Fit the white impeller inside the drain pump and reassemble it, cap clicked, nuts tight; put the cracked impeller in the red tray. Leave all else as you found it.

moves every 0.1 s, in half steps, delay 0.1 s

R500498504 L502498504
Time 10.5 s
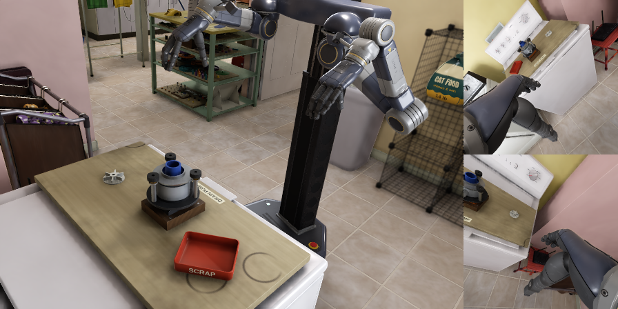C529 R471577513500600500415500447096t515488623i521606624m504606625r487607622l472604602e474550600 L570593484500600500585500553096t515512623i521394624m504394625r487393622l472396602e640602506

hold
Li501500500r500511501l500502501
L499498503i502500500m501500500r500542494l502524507
Li502500500m502500500r502563467l506554496
Lr503549448l507560468
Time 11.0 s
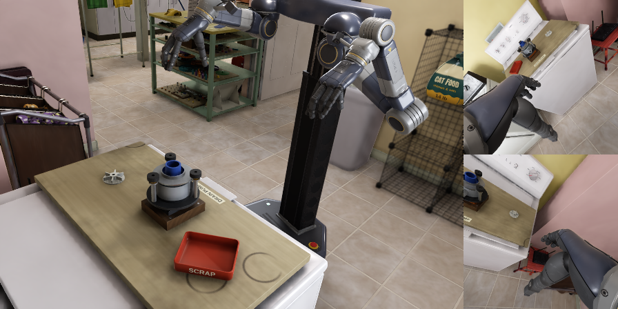C529 R471577513500600500415500447096t515488623i521606624m504606625r487607622l472604602e474550600 L570593484500600500585500553096t515512623i523395624m505394625r488440612l475426609e640602506

Ll505536455
Ll501509466
Ll500499485
Lr500499495
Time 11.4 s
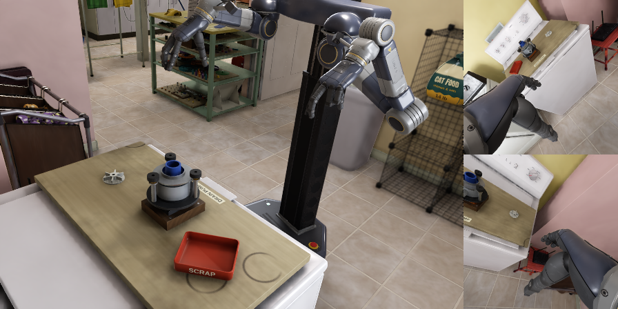C529 R471577513500600500415500447096t515488623i521606624m504606625r487607622l472604602e474550600 L570593484500600500585500553096t515512623i523394624m506394625r490461570l479461562e640602506

Ll500499497
Ri501500500r500489501l500498501
Ri502500500m501500500r500458494l502476507
Rm502500500r502437467l506446496
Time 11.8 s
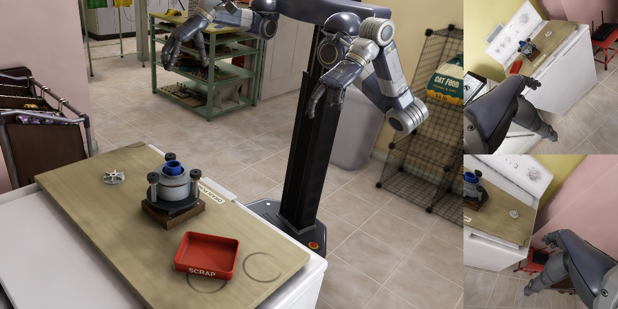C529 R471577513500600500415500447096t515488623i522605624m504606625r487588622l472596606e474550600 L570593484500600500585500553096t515512623i523394624m506394625r490460566l478461559e640602506

Rm502500500r503452448l507440467
Ri501500500l505464455
Rl501491466
Rl500501485
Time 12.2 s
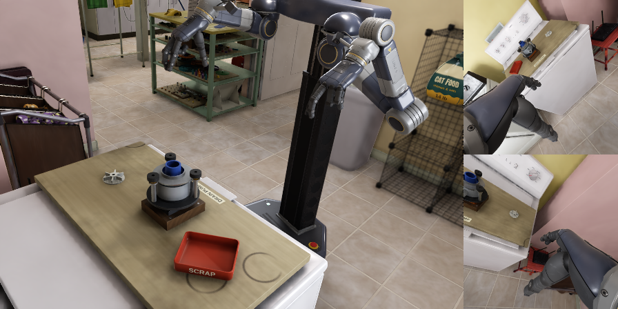C529 R471577513500600500415500447096t515488623i524605624m506606625r490540571l479538565e474550600 L570593484500600500585500553096t515512623i523394624m506394625r490460566l478460559e640602506

Rr500500498l500501496
R501496502r500500496l500501498 L502494504
R502486504r500500498e501486497 L502484504e500488500
R502470504r500500498e500472500 L501472502e498474501
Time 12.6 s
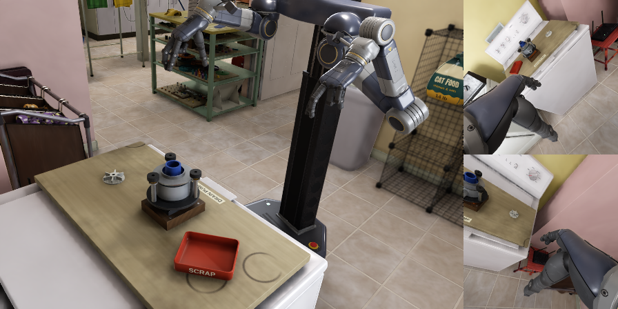C529 R471576513500600500415500447096t515488623i524605624m506606625r490540568l478539560e475549600 L570591484500600500585500553096t515512623i523394624m506394625r490460566l478460559e640600506

R500458504e502462499 L502460504e498462501
R500450504e503456496 L500450504e500452496
R502444504r500500499e503452496 L500444504e495450489
R502452504e503456496 L502452504e497456495
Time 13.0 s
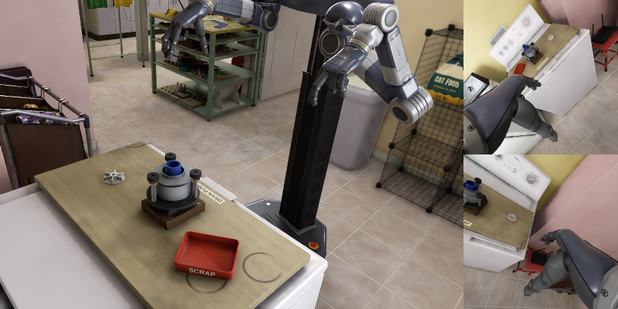C529 R471565513500600500415500447096t515488623i524605624m506606625r490540567l478539560e475539600 L570581484500600500585500553096t515512623i523394624m506394625r490460566l478460559e639590505

R501460502e502460499 L501460502e500460500
R502460504e502462499 L501460502e500460500
R502458504e500460500 L502458504e500460500
R500458504e502460499 L502456504e497460499
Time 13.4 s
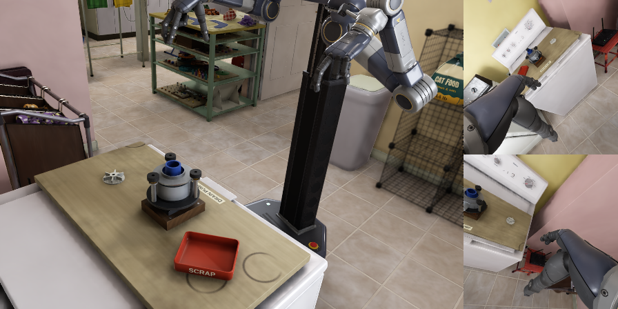C529 R471556513500600500415500447096t515488623i524605624m506606625r490540566l478539560e475530600 L570572484500600500585500553096t515512623i523394624m506394625r490460566l478460559e640581505

R500458504e502460499 L500456504e497460499
R502456504e501458497 L500456504e499458498
R502456504e502458499 L500458504e500458500
R502460504e500460500 L502460504e504460503
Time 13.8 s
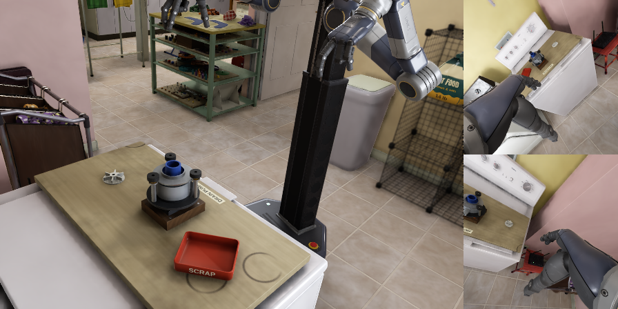C529 R471547513500600500415500447096t515488623i524605624m506606625r490540566l478539560e475521600 L570562484500600500585500553096t515512623i523394624m506394625r490460566l478460559e639572505

R500470504e498466501 L502468504e502468508
R500482504e498478501 L502482504e499482507
hold
L499498503
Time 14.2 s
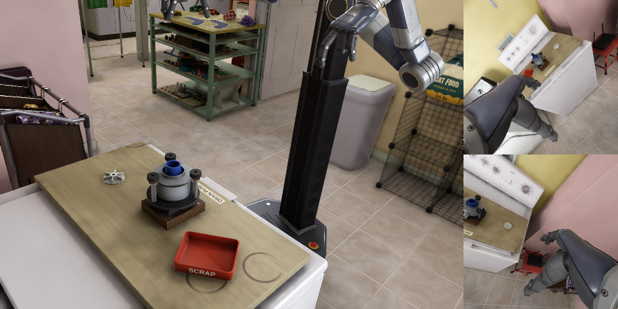C529 R471543513500600500415500447096t515488623i524605624m506606625r490540566l478539560e474516600 L571558484500600500585500553096t515512623i523394624m506394625r490460566l478460559e640567506

hold
hold
hold
B501501501
B506505502
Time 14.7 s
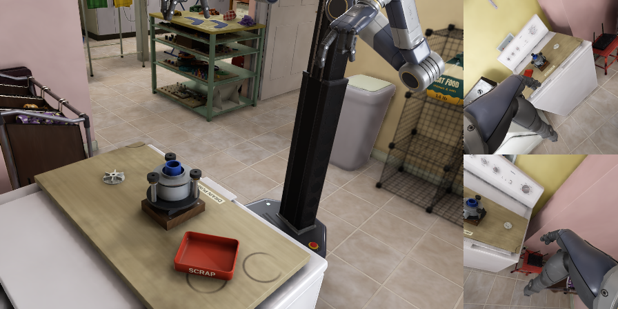C529 R471543513500600500415500447096t515488623i524605624m506606625r490540566l478539560e474516600 L570558484500600500585500553096t515512623i523394624m506394625r490460566l478460559e640567506

B513512505
B520519509
B526525512
B533530514
